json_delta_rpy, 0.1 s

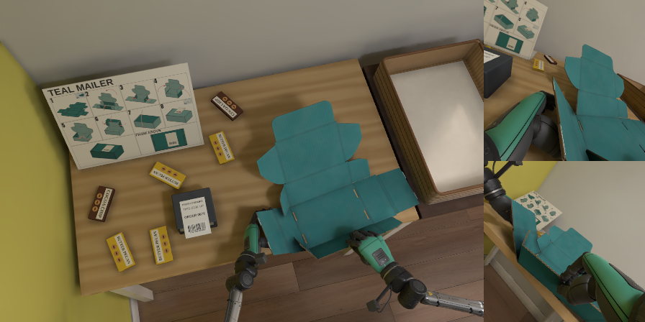R 482 108 855, 47 27 -84, 73 42 54, 0, tips 16 40 124, 22 52 126, 4 51 123, -12 47 122, -28 49 109. L 541 323 845, 34 -80 -49, -92 -40 3, 96, tips 15 10 123, 21 -104 125, 4 -104 125, -12 -105 122, -28 -102 104. Base. Camera 252 442 2121, 37 -2 -93, -5 -100 0

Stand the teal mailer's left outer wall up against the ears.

{"left": {"position": {"x": 16.4, "y": 2.2, "z": 0.4}, "rotation": {"roll": 0.1, "pitch": -0.2, "yaw": -1.3}}}
